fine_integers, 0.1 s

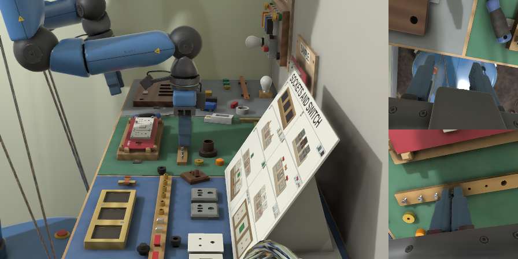R 467 -200 27, 0 0 -100, 1 100 0, 6. L 280 75 75, 26 0 -97, 0 -100 0, 54. Base. Camera 483 -1483 510, 0 94 -34, 100 0 1
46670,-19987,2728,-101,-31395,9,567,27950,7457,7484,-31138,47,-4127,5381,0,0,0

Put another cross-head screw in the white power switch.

46159,-19336,5005,-100,-31425,-1,0,27945,7461,7489,-31139,47,-4128,5381,-3,-3,1
